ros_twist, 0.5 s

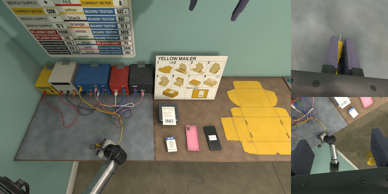R 613 25 643, 0 0 -100, 0 -100 0, 94. L 212 326 23, -2 85 -53, 100 2 0, 10. Base. Camera 219 28 822, 43 21 -88, 43 -90 0

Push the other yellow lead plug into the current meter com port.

right_twist: {linear: {x: 0.000, y: 0.000, z: 0.000}, angular: {x: 0.00, y: 0.00, z: 0.00}}
right_gripper: {position: 0.094}
left_twist: {linear: {x: 0.022, y: 0.101, z: 0.131}, angular: {x: -0.01, y: 0.00, z: -0.28}}
left_gripper: {position: 0.000}
cmd_vel: {linear: {x: 0.000, y: 0.000}, angular: {z: 0.000}}
